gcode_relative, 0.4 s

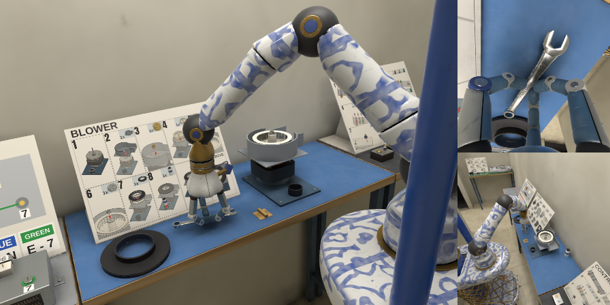R 387 353 838, 0 0 -100, -100 2 0, 8, tips 0 -20 132, 7 4 133, -7 4 133. Base. Camera -359 518 1351, 88 -28 -39, -33 -94 -7

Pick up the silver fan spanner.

G91 G1 X15.7 Y-17.1 Z51.8 A0.1 B0.3 C-1.5 S0.0
